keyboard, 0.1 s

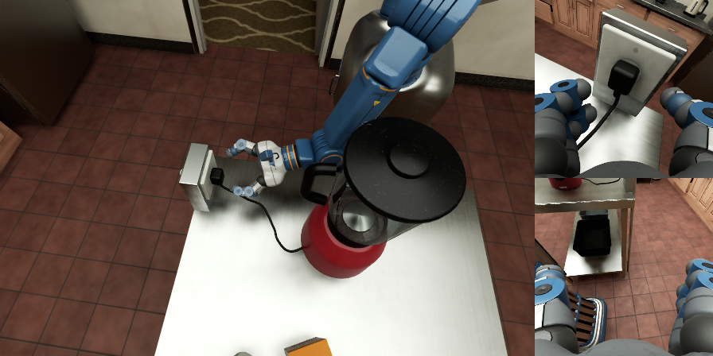R 47 532 989, -23 45 -86, -96 4 28, 115, tips 0 -72 116, 15 70 117, -15 70 117. L -59 607 331, -95 29 -12, -22 -33 92, 66, tips 0 48 116, 16 -41 117, -15 -41 117. Camera 725, 2 89 46, 100 -2 0

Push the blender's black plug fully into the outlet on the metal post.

L> d7 r11 w7 q3 l2 x6
